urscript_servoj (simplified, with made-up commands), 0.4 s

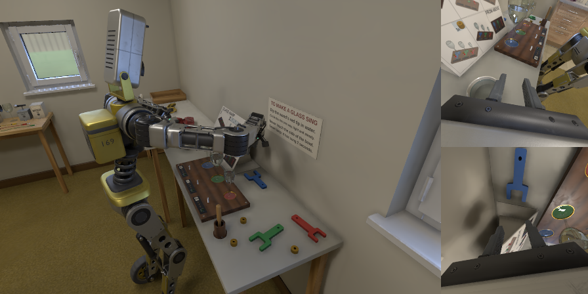R joints 83 52 -91 88 98 -60 -65, 539 -214 188, 23 38 -90, -96 -7 -27, 46. L joints 69 71 -102 70 -22 76 -119, 401 345 131, 1 -87 -50, -100 -1 0, 35. Torso joints 458. Base. Camera -189 -976 746, 51 72 -46, 80 -60 -5
right: servoj([1.4521, 0.9058, -1.5830, 1.5273, 1.7035, -1.0474, -1.1337])
right: rq_move(149)
left: servoj([1.2116, 1.2428, -1.7865, 1.2243, -0.3769, 1.3193, -2.0841])
left: rq_move(173)
set_torso([0.458])
set_base([0.000, 0.000, 0.0000])

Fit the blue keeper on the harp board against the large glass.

right: servoj([1.2832, 0.7713, -1.6062, 1.1388, 1.7987, -1.0700, -1.0700])
left: servoj([1.1934, 1.2286, -1.7888, 1.2035, -0.3670, 1.3173, -2.1048])
set_torso([0.466])
